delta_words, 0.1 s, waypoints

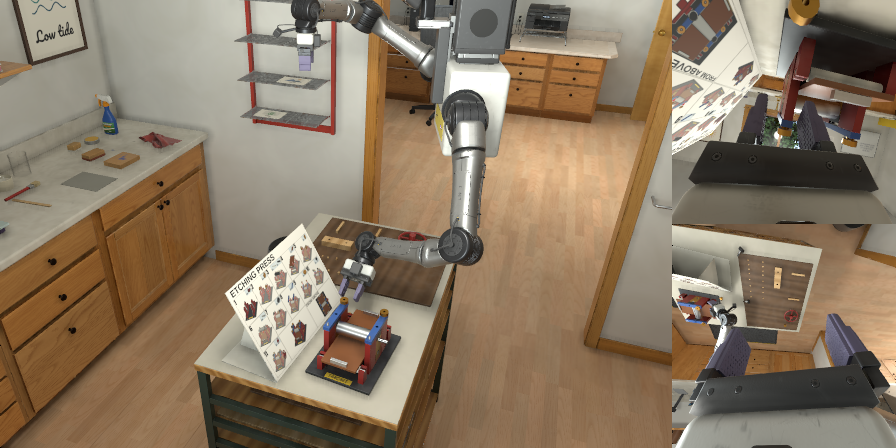R -95 496 1935, 0 100 0, 5 0 100, 94. L 53 1082 1419, -38 61 -69, 90 5 -44, 39. Base. Camera 1195, 0 50 86, 100 -1 0

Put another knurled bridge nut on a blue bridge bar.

R down 1 L right 8 down 42 away 13 tipnear 8 cw 5 tipleft 1 B500500500
